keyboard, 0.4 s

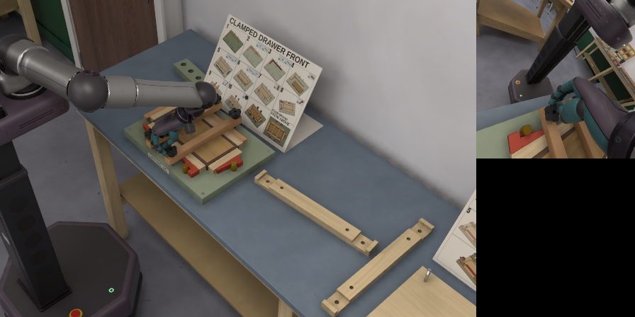R -220 1340 1368, -2 100 -1, -100 -2 6, 0, tips 6 57 114, 24 54 123, 10 61 126, -10 43 56, -22 42 51. Base. Camera 1440, 0 71 70, 100 0 0

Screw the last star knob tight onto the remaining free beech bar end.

> e1 thumb 0 2 -1 index 0 -3 -1 middle -1 -3 -1
